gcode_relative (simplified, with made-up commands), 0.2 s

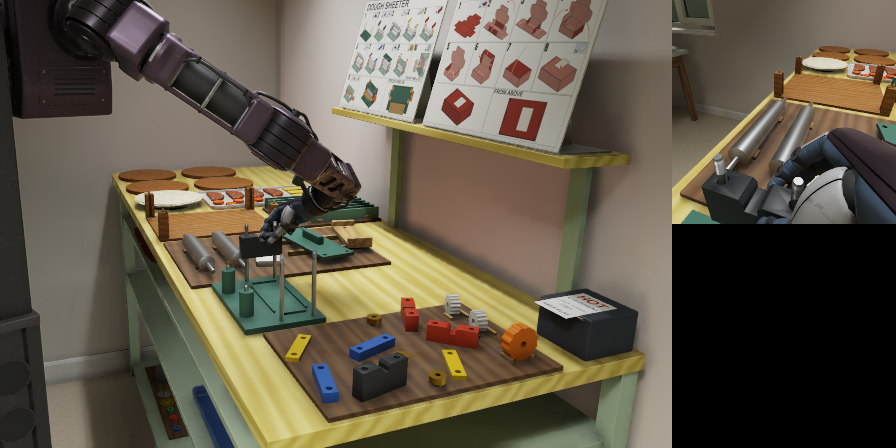R 416 -118 104, -59 20 -78, 33 94 0, 18, tips 14 24 104, 20 54 105, 5 54 105, -8 35 47, -18 35 43. Base. Camera -385 -1131 486, 68 69 -26, 72 -70 3

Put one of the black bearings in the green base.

G91 G1 X-0.4 Y-0.2 Z-27.2 A0.0 B0.0 C0.0 S3.2
